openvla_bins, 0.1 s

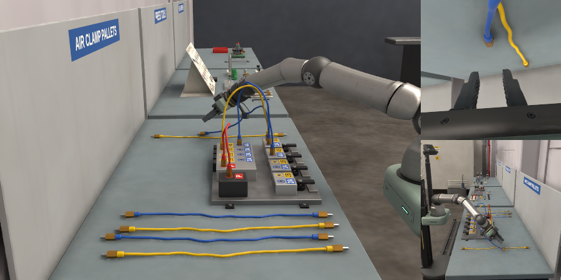R -11 -90 1871, -69 52 50, -41 28 -86, 31. Base. Camera 552, -2 -95 -30

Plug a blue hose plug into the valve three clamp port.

128 132 129 128 128 129 66 128 128 128
